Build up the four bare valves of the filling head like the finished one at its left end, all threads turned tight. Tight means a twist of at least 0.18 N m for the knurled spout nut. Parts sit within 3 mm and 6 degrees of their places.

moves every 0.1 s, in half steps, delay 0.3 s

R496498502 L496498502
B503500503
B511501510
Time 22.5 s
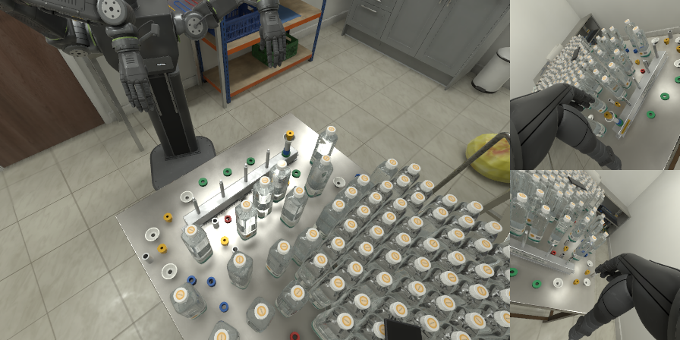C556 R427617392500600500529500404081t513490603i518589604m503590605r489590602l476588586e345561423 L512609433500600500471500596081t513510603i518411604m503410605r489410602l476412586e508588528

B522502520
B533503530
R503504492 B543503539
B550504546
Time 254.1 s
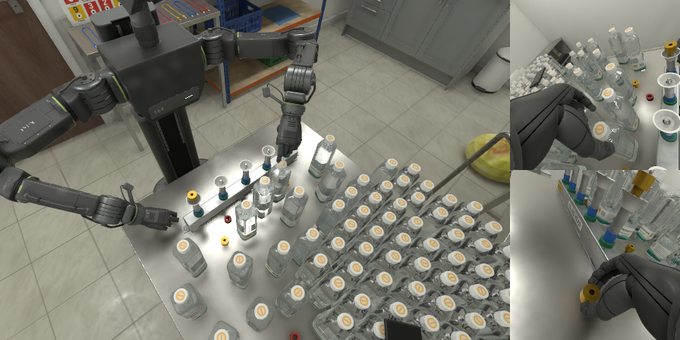C556 R430699337502596528600500490026t512520605i520559605m505559605r491534555l482533550e340625338 L520643366486599500504500600036t513494604i512427605m505463563r492466555l482468550e542614461

R498498502t501508498i500497499m500497498r500500499
R498494502t502517496i499496499m500495498r500500497l500500498
R498468502t502521494i499493498m500492497
R500436502t501518495i499492498
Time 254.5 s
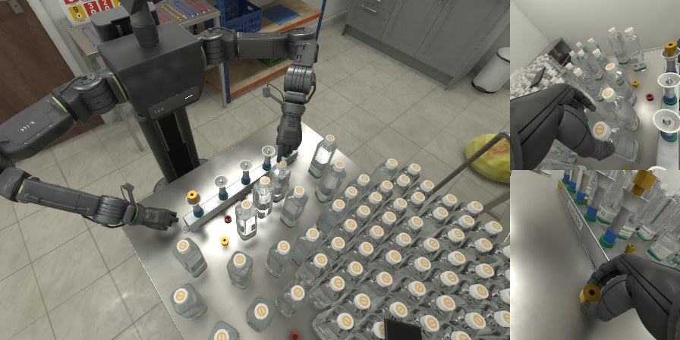C556 R430699337502596528600500490023t512520605i520556605m505556606r491534555l482533550e340625337 L520643366486599500504500600036t513494604i512427605m505463563r492466555l482468550e542614461

R500398502498502500500i499490497m499490496r500500498l501500498
R500370504500504500500r500500498
R506356505500506500500r500500498l501500498
R517352509500508500500
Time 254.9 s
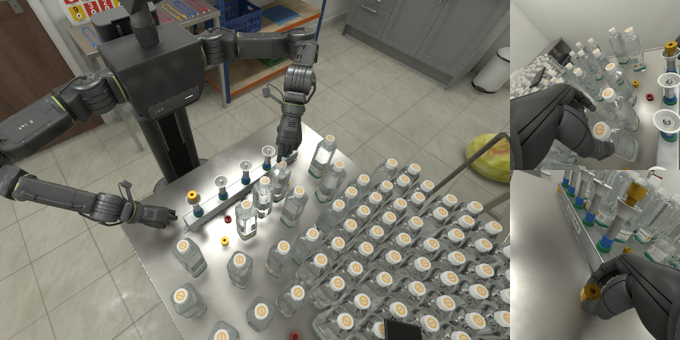C556 R430695337502596528600500490020t513524604i520556605m505557605r491534553l482533548e339624338 L520643366486599500504500600036t513494604i512427605m505463563r492466555l482468550e542614461

R538358517500510500500m500491497r500500498l500500498
R562372527500512500500e544452470
R589398537500512500500e574442452
R612426545500512500500r500501498l500501499e601436441
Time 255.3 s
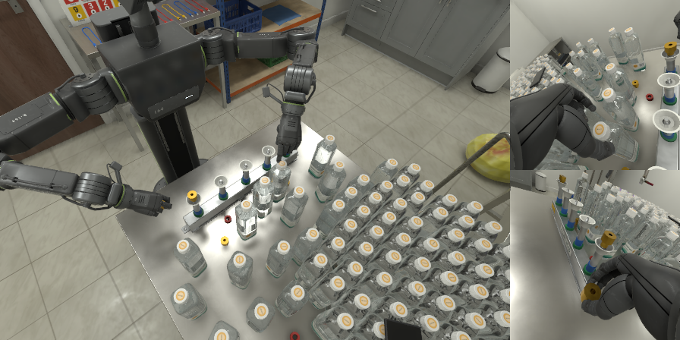C556 R431673337503596527599500487019t512524604i520556605m504556605r492534551l483533546e334622342 L520643366486599500504500600036t513494604i512427605m505463563r492466555l482468550e542614461

R629458549500512500500e625438439
R637482555502510498500e642440446
R637500555502510498500e651448457
R629510553500508498500e648458470
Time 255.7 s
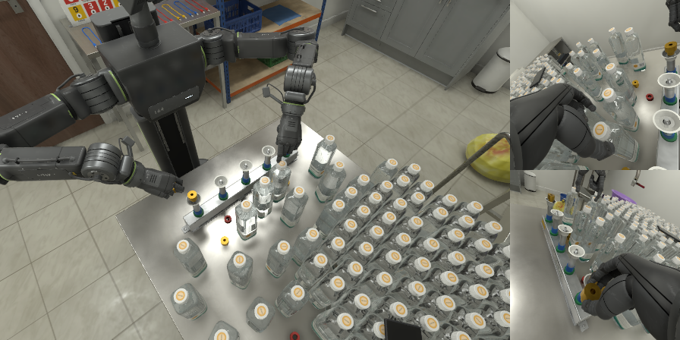C556 R444655342505596527598501481019t512524604i520556605m504556605r492534549l482533544e344614335 L520643366486599500504500600036t513494604i512427605m505463563r492466555l482468550e542614461

R608518545500506498500t502517495r500501499l500501499e625474480
R581526535500504498500
R548522520
R521514510500502498500
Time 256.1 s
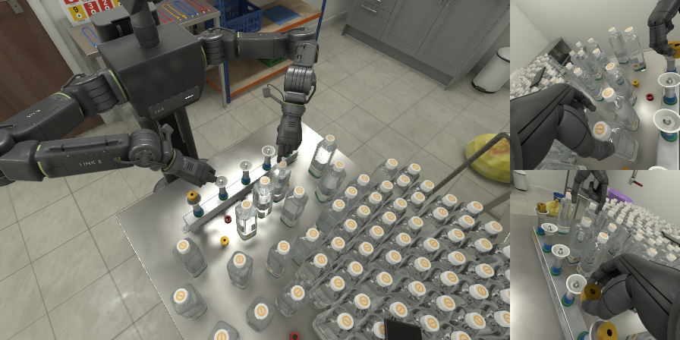C556 R468654351506596527597501475019t512524604i520556605m504556605r492534548l482534544e367604328 L520643366486599500503500600036t513494604i512427605m505463563r492466555l482468550e542614461

hold
hold
hold
hold
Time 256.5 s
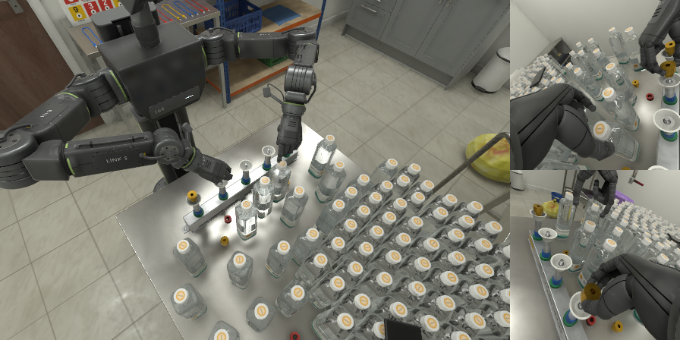C556 R477657354507596527596501473019t512524604i520556605m504556605r492535547l482535543e380603326 L520643366486599500504500600036t513494604i512427605m505463563r492466555l482468550e542614461

hold
hold
R498500500
hold
